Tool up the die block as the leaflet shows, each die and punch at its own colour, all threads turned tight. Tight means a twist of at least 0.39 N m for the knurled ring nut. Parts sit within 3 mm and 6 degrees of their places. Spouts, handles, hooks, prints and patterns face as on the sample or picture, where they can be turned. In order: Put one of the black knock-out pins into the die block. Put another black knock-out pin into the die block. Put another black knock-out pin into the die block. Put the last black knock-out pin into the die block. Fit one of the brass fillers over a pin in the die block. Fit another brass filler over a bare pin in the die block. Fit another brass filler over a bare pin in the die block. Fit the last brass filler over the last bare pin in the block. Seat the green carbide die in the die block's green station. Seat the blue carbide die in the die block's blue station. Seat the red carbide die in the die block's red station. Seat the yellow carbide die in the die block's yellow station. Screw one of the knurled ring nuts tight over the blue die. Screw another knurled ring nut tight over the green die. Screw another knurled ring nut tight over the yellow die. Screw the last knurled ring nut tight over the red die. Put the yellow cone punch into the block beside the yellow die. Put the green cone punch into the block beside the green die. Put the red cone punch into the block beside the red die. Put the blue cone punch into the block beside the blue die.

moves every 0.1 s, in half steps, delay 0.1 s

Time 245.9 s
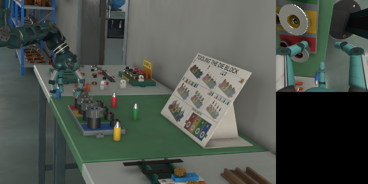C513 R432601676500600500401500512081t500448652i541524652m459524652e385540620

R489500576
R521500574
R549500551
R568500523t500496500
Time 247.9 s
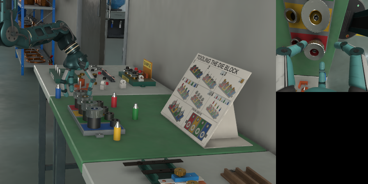C513 R443601680500600500401500511083t500445653i541524652m459524652e389541629

R487500469t500511499
R537500489t500511499
R559500533t500503500
R547500571t500498500
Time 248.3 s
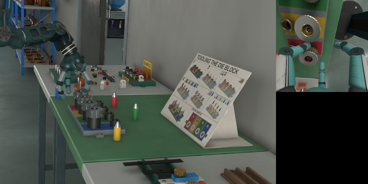C513 R444601675500600500401500512076t500456652i541524652m459524652e385540624

R511500566
R479500533t500497500
R470500482
R478498451
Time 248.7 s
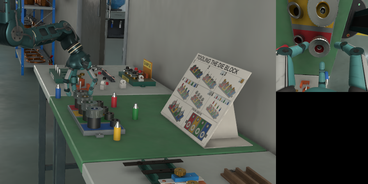C513 R445601686500600500401500512080t500449652i541524652m459524652e391541633

R485500453t500506500
R492500479t500509500
Rt500509500
Rt500509499
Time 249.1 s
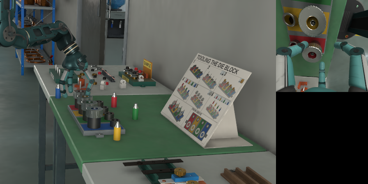C513 R443601678500600500401500512081t500448653i541524652m459524652e388541627

R494500500t500509499
R470500489t500509499
R451500476t500509499
R485500474t500511499
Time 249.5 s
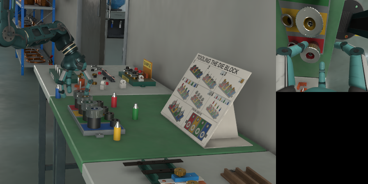C513 R441601676500600499401500512081t500448653i541524652m459524652e387541625

R536500486t500512499
R557500531t500503500
R547500571t500496500
R512500569t500494500
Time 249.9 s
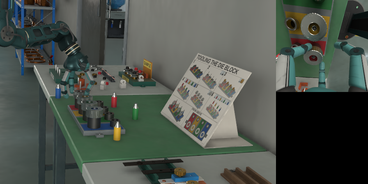C513 R446601678500600500401500512074t500458652i541524652m459524652e387541627

R480498538t500495500
R469500484t500498500
R473498447
R458500439t500505500
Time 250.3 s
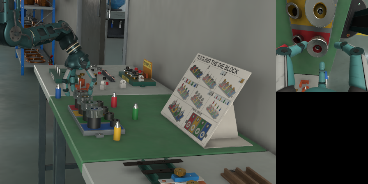C513 R444601683500600500401500511083t500446652i541524652m459524652e391541631

R449502450t500509500
R484504464t500514500
R535500482t500515499
R556498530t500505500
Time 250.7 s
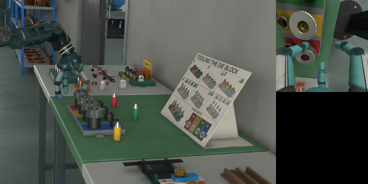C513 R440601674500600500401500511078t500453652i541524652m459524652e384540622

R547500571t500498500
R512500569
R480500536t500497500
R469500484
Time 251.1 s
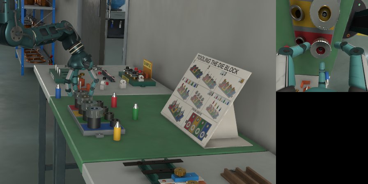C513 R447601685499600499401500512078t500453652i541524652m459524652e392541633

R474498448
R459500437t500505500
R447502448t500509500
R485502462t500513499
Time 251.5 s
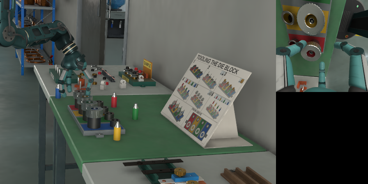C513 R441600678501600500401501511086t500441653i541524652m459524652e387541626

R535502482t500516499
R557502524t500506499
R553504558500494500500t500498500
R533504550500462500500
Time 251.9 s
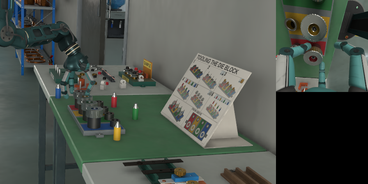C513 R446601678500600500401500511075t500456652i541524652m459524652e387541626

R512502521500436500500
R498498499501450498500
R495496494501480498500
hold
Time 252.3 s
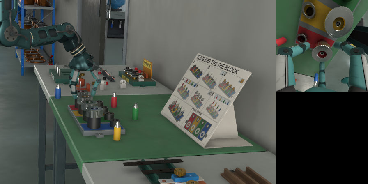C513 R449601682500600500402500479078t500453652i541524652m459524652e389541629

R502502501500500500500
hold
Rt500502500i498499500m502499500
Rt500505500i496498500m504498500
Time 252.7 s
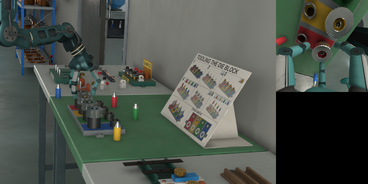C513 R449601682500600500402500479078t500453652i541524652m459524652e388541629

Ri496498500
Rt500504500i496498500m504498500
Rt500504500i496498500m504498500
Rt500504500i496498500m504498500
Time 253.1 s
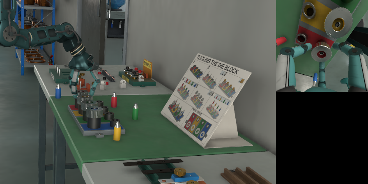C513 R449601682500600500402500479068t500459652i537521652m463521652e388541629

Rt500504500i496498500m504498500
Rt500504500i496498500m504498500
Rt500504500i496498500m504498500
Rt500504500i496498500m504498500
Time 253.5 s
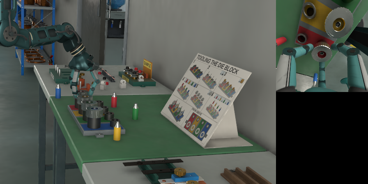C513 R449601682500600500402500479057t500463652i532519652m468519652e388541629

Rt500499500i496498500m501500500
Rt500504499i495497499m505497499
Rt500515495i483490493m518490493
Rt500524491i472484486m529483486
R500500500500504500500t500527489i468482483m532481483
R498498499500528500500t500526490
R498498499500552500500t500525490m531482484
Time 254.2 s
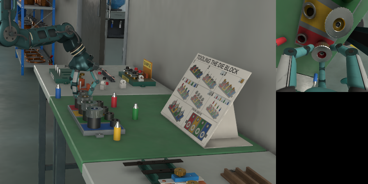C513 R449602682500600500402500480051t500466652i529517652m470517652e388541629

R498498499500556500500
R498498499500548500500
R500498500500534500500
R500498500500524500500
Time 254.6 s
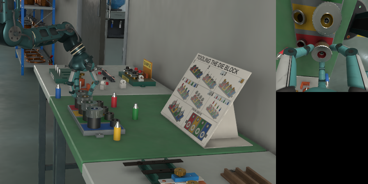C513 R449602682500600500401500513051t500466652i529517652m471517652e391541632

R498500499500498500500
hold
hold
hold
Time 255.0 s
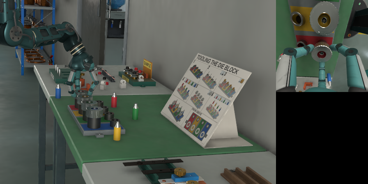C513 R449602682500600500401500516051t500466652i529517652m471517652e391541632

hold
Rt500521492i475485488m525485488
R500498500t500508498i490494497m510494497
Rt500499500i500500501m500500501
Rt500499500i501500500m499500500
Rt500499500i501501500m499501500
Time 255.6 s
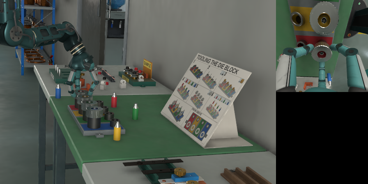C513 R449601682500600500401500516055t500464652i530518653m469518653e392541633

Rt500499499i501501499m499501499
Rt500498500
Ri501501500m499501500
Rt500499500
Ri502501500m499501500
R500498500i502501500m499501500
Rt500499500
R500494500
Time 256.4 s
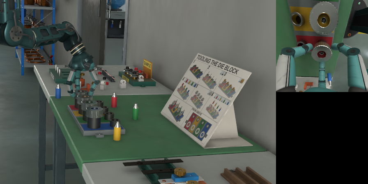C513 R449601682500600500401500517060t500461652i533519652m467519652e392541633

R501484498
R502470494500502500500t500500501
R513466479500508500500
R525468460500514500500
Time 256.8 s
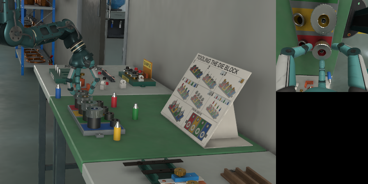C513 R449598682500600500401500517062t500460652i534520652m466519652e392541632

R541474437499522502500
R552480420499528502500
R558486409497532501500
R555492406497532501500
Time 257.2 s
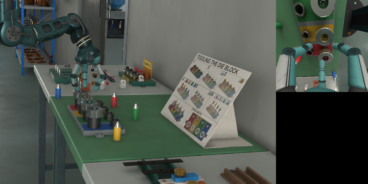C513 R457592670499600500405499532062t500461653i534520652m466519652e391541632

R555496404498532499500
R553500404498532499500
R553500404496530499500
R551500403496530499500
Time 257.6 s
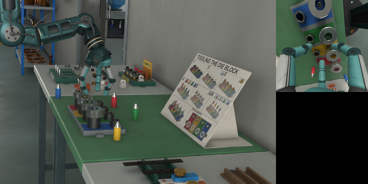C513 R468591650498600500415498553062t500461653i534520652m466519652e394541633

R550500400498530499500
R548502400499530497500
R548504402499530497500
R546508401499532497500
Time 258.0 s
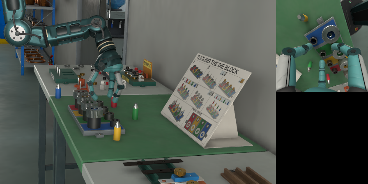C513 R479591629498600500428499570062t500461653i534520652m466519652e402540633

R541522404499532497500
R534536412499528497500
R524544436499522497500
R514542462498516499500
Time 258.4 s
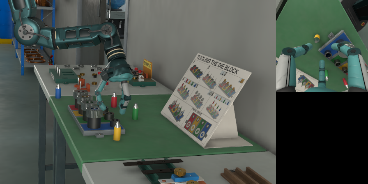C513 R487596609499600501445499584062t500461653i534520652m466519652e412538630

R505528485498508499500
hold
hold
hold
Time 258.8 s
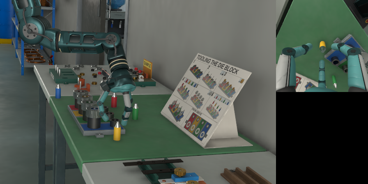C513 R489602604500600500452500588062t500461653i534520652m466519652e415537628

R499506502t500502500i499499500m501499500
R499516504t500508500i494496500m506496500
R497532503t500512500i490494500m510494500
R497544503t500508500i493496500m506496500
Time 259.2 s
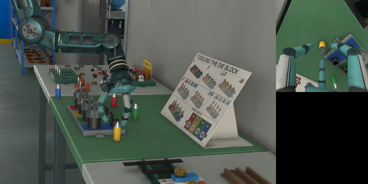C513 R489603604500600500452500588057t500464653i532519652m468518652e415537629

R499538502t500507498i492495498m508495498
R500522500t500502500i499499500m501500500
R500508500t500503499i497498499m503498499
Rt500511496i487492495m513493495
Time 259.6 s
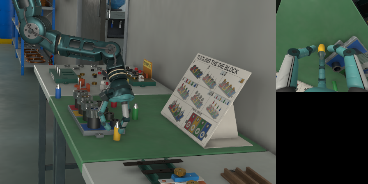C513 R489610605500600500452500587036t500474652i523513651m477513651e416537629

R500500500t500501500i499500500m500500501
Rt500506498i493496497m507496497
Rt500497503i504502503m494503503
Rt500500502i501500503
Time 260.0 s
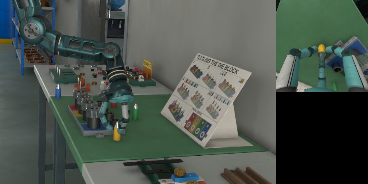C513 R488611605500600500452500588025t500479650i518510650m482511650e416537629

Rt500501502i501501503
Rt500504500i498499501
Rt500505500i496498500
Rt500505500i496497500
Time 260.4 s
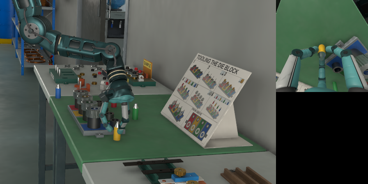C513 R488611605500600500452500588028t500481652i518510653m478513652e416537629

Rt500505500i496497500
Rt500501499i498499499m501499499
Rt500504498i494496497m506496498
Rt500507496i490494494m510494496
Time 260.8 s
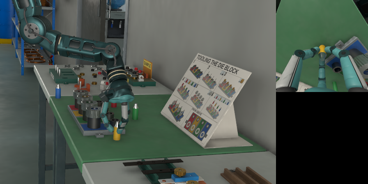C513 R489610605500600500452500588023t500484653i515509653m478513652e416537629

Rt500509495i488493493m511494495
Rt500510495i488493493m509495496
Rt500509496i489494494m508496497
hold
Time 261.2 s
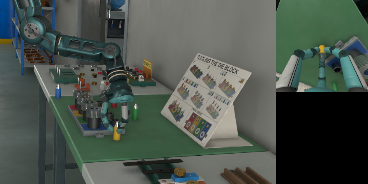C513 R488611605500600500452500588018t500485652i514508652m482510651e416537629

hold
hold
R501476503
R500452506500496500500
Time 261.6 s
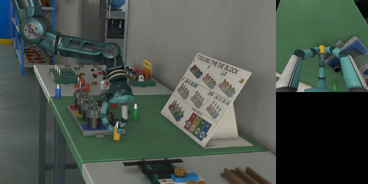C513 R488610605500600500452500588018t500485652i514508652m482510651e416537629

R497430524500484500500
R493420544498472499500i489493494m509495496
R491424562498466499500t500510495i487492493m510494495
R487438574499464502500t500512495i486491492m512493494
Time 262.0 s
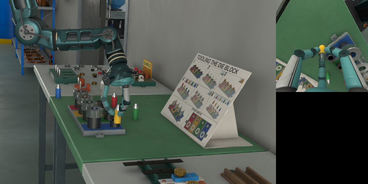C513 R488596611501600499440501580018t500485652i514508652m482510651e412538630

R483454581499464502500t500512494i485490491
R482466584502464501500i485490491
R481480586502464501500i485490491
R481488588502464501500
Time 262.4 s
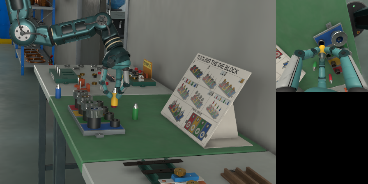C513 R484587628500600499421501562017t500486652i514508652m482510651e406540633

R478494590502464501500
R479498588502464501500
R477502585502464501500i485490491
R478506583502464501500i485490491
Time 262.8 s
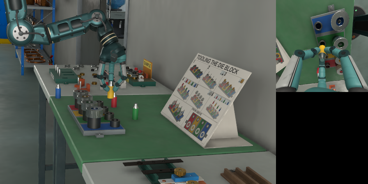C513 R480586647500600499408501539017t500486652i514508652m482510651e402540635

R477512579502464501500i485490491
R479522573502466501500i485490491m512492493
R482536557502468501500i485490491
R486544544502470501500i485490491
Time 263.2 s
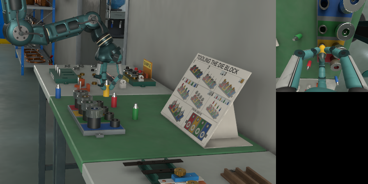C513 R475590663500600499401500515017t500486652i514508652m483510651e399540636

R490542524502480501500i485490492
R495534511i486490491
R499520502500498500500i486490491
Ri486490491
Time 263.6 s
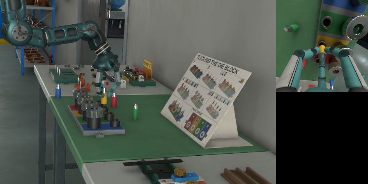C513 R474598667500600500400500503017t500486652i514508652m483510651e398541636

Ri486490491
Ri486489491
Ri486489491
R501504498i486489491
R501508498i486489491
R500510500i486489492
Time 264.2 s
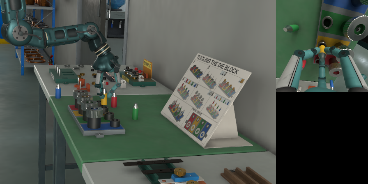C513 R474599667500600500400500502017t500486652i514508652m483510651e398541636

R500510500i486489492
R500512500i486489491
R500510500i486489491
R500510500i486489491
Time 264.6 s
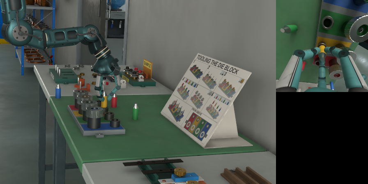C513 R474601667500600500400500502017t500486652i514508652m483510651e399541636

R500510500i486489491
R500510500i486489491
R500510500i486489491
R500512500i486489491
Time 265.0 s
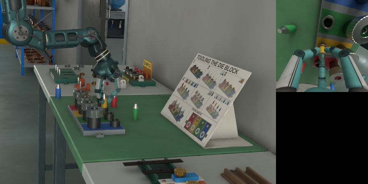C513 R474603667500600500400500502017t500486652i514508652m483510651e399541636

R500510500i486489491
R500510500i486488491
R500508500i486488491
Ri486488491
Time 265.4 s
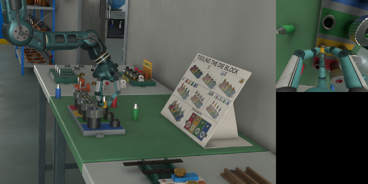C513 R474606667500600500400500502017t500486652i514508652m483510651e399541636

Ri486488491
Ri486488491
Ri487489491m512493494
Rt500505498i494494497m506496498
Rt500499500i500500501m500500501
Ri501500500m499500500
Rt500499499i501501499m499501499
Rt500499499i502501499m498501499
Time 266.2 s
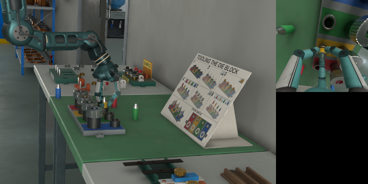C513 R474606667500600500400500502021t500483652i515509653m481511651e399541636

Rt500497500i503502500m497502500
Rt500492500i507504500m494504501
hold
Rt500494500m497502501
Rt500497501m500500501
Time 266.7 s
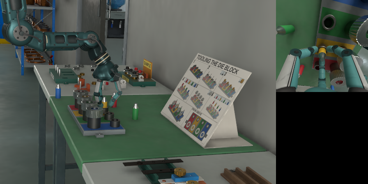C513 R474606667500600500400500502034t500476652i521512652m476514651e399541636

R500498500m502499501
hold
R500482500
R500460500
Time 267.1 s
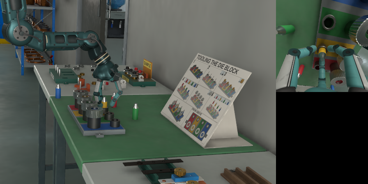C513 R474606667500600500400500502037t500473653i523513652m476514653e399541636

R503448499500502500500
R508450500500504500500
R523460501500510500500
R540472500500518500500
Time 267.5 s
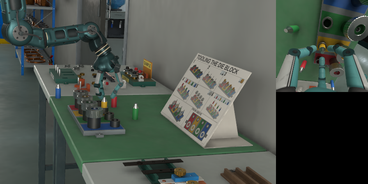C513 R475597667500600500400500504036t500473653i523513652m477513653e399541636

R554486500500526500500
R563500499500530500500
R568508498500532500500
R566514498500534500500
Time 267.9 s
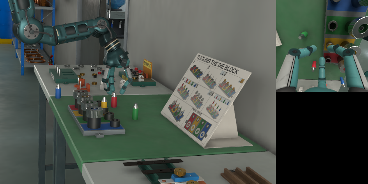C513 R485594667500600500402500520036t500473653i523513652m477513653e409539641

R564518497500534500500
R560524496500532500500
R547528496500526500500
R528528496498520499500
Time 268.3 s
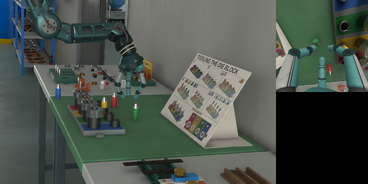C513 R498598666499600500410499543036t500473653i523513652m477513653e423533647

R512518495499512497500
R503508499
hold
hold
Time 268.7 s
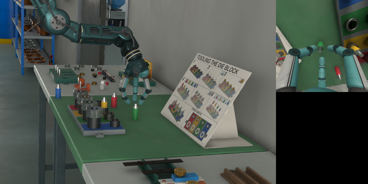C513 R502602666500600500415500552036t500473653i523513652m477513653e428531649

hold
R504504501
R506510502
R506526502
